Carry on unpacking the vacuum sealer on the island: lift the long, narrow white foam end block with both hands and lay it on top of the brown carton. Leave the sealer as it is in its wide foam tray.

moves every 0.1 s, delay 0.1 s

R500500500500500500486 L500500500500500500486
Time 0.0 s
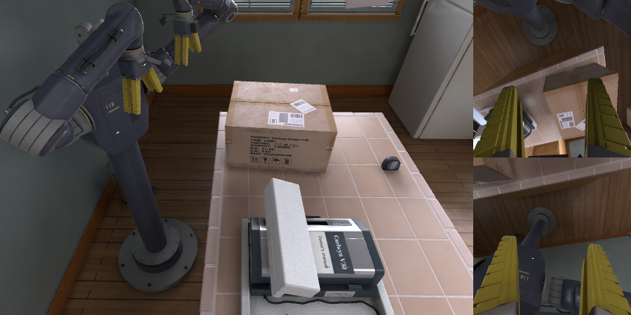C543 R423627448500600500472500404110e387598376 L448626528500600500528500596110e480600600

R503501495501501499500 L502501496499498500500
R508503487502503497473 L506503490498495499473
R513505477503506495500 L511506482497491499500
R517506470505508494460 L514507477495488499462
R521507463506509493466 L517509472494486498500
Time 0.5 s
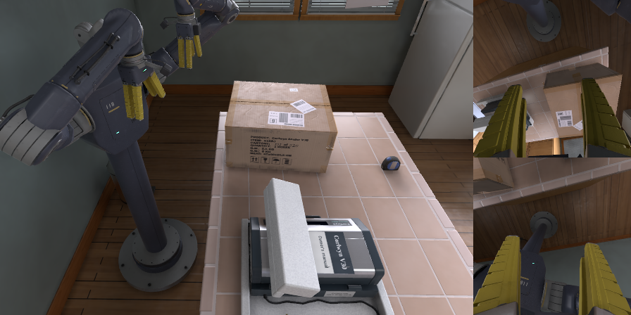C543 R429628439506600505465507407091e383603369 L452628521501600495516504599084e483602597

R524509458506511491464 L519510468493485498471
R526510455506511490500 L520511466493484498500
R527510455507511490476 L522511466493483498482
R527510454507512491500 L522511466492483497500
R527510454506512491478 L522511465492483497478
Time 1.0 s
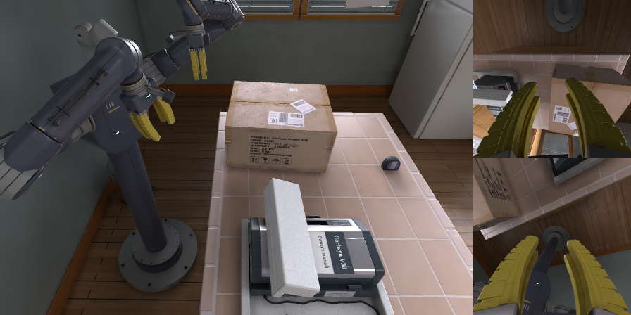C543 R443634416524596515449525418042e372618357 L464634503508598485486516598043e489606588

R527510455506511491500 L522512466493483498500
R528510455506511490478e489529487 L523512466493483498477
R528511455506511490500e492529489 L523513466493484497500
R528511455506511491477 L523512467492484497478
R529511455506511491500 L523513467492484497500
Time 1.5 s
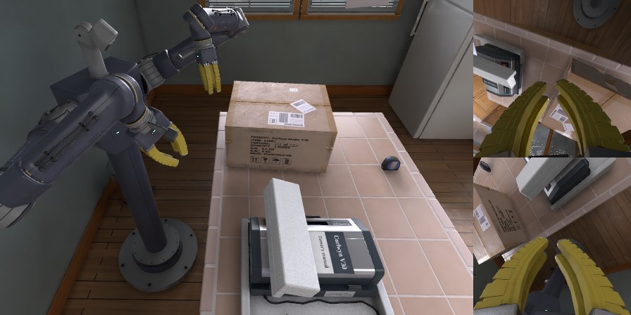C543 R458639392542589520440543433009e366632351 L476641485518596477459529586009e493610577

R529511456506510491500 L523513468493485498500
R529512456505511491500 L524514468493485498500
R529513456505511491500 L524514468493485497500
R530512457506510491500 L524514469493485497500
R530513457506510491500 L524515469494485498500
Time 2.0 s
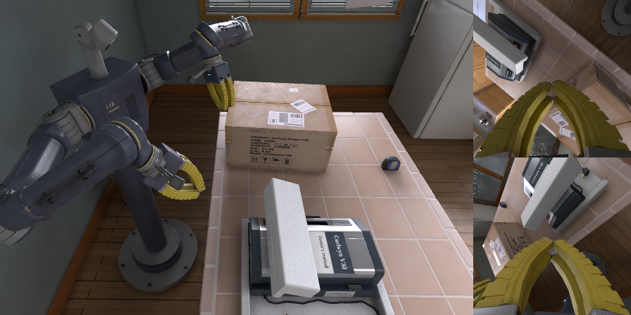C543 R474646369558579520436559451000e366644348 L489648469529592472438540567000e497615565

R531514458505510491500 L526515470494485498500
R532514458505510491500 L526516470493486497500
R532514459505510492500 L526516471493486497500
R532515459505510492500 L526517472494486498500
R533516460505510492500 L527518473494486498500
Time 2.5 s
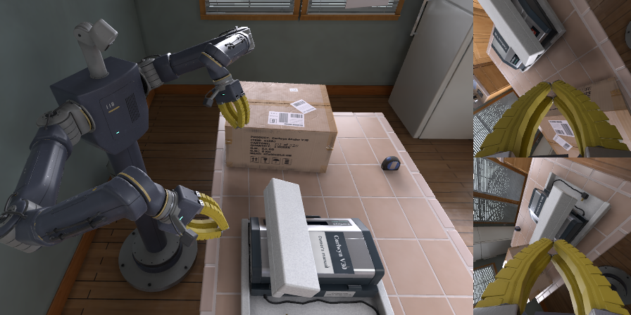C543 R491654346572568516438572469000e373653349 L503657453540587472424548544000e499621552

R534517461505510491500 L527519474494486498500e504519477
R535518463505509491500 L528520475494486497500
R536520464505509492500 L529521477494487497500
R537522466505510493500 L529522480494487498500
R538523470505509492500 L530524483494487498500
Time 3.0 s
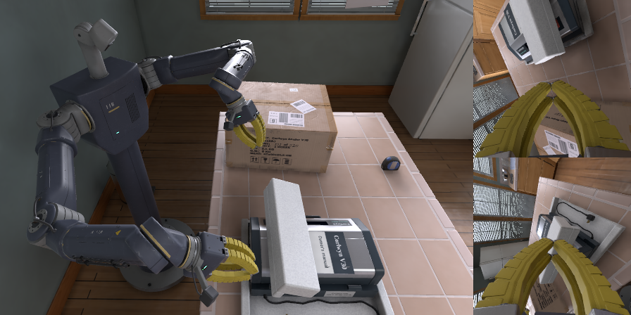C543 R509664326582556510445582487000e387660355 L518668441549583475418554519000e501631540

R536524476504508493500 L528523486495489498500
R533523482504508494500 L524521490496490498500
R527519491503506495500 L519517495496492498500e500507494
R521517496502505496500 L515513498497494498500e500502498
R513511499 L510507500
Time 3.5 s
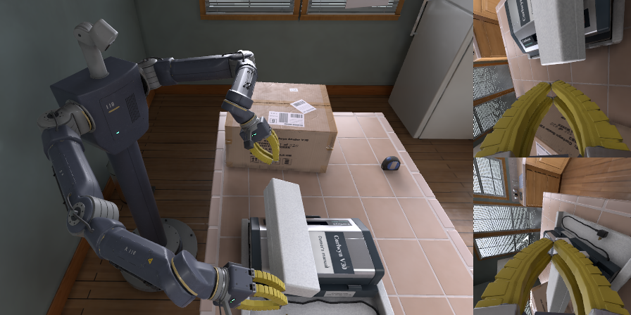C543 R524676318588548504452588499000e403664365 L530678436556580478418557500000e501637535

L504503500499499500500
R502499501
hold
hold
R502504500 L501504500
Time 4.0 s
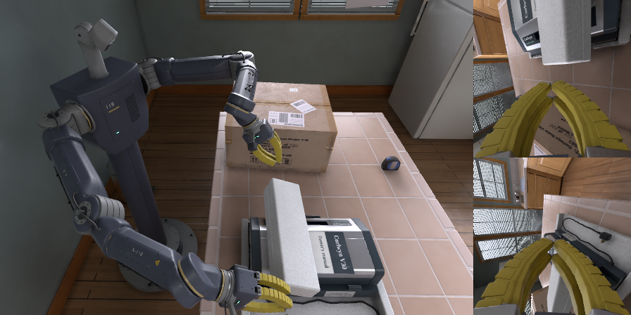C543 R526677318588547503453588499000e404664366 L531679436556580478418557499000e501637535

R503511500 L502511500
R505519501 L505520499
R506524502 L506525498
R506526504 L506526495e500508496
R506525506 L506525494e499505494
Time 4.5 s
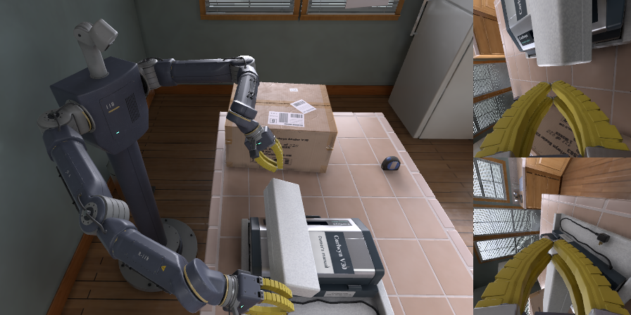C543 R528687319588547503453588499000e407668368 L534689435556580478418557499000e502643534

R505520508 L505520492
R505517510 L504517490
R503512510 L503512488
R502509511 L501508489
R501504510 L501504491
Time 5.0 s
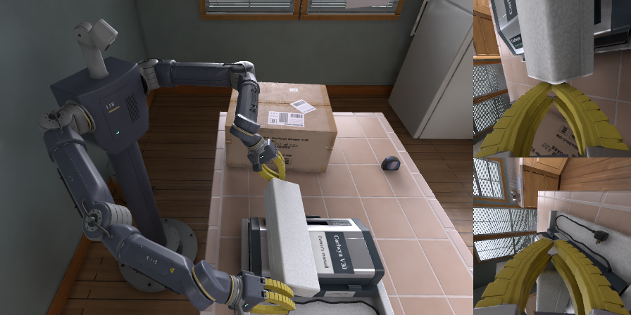C543 R530695324588547502453588499000e405676368 L536697430556580478418557499000e501647529

R501502509 L500502492
R501501508e497508500 L500500493
R502500507 L499499494
R503495506 L499494496
R502489505 L498488497
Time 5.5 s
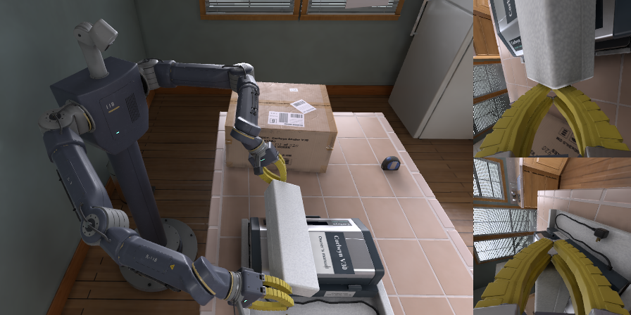C543 R530695325588547502453588499000e404678367 L536697428556580479418557499000e501647527

R501481504 L499480497
R501474502 L499474497
R501472502 L499473498
R501474502 L499473499
R500481502 L499481499
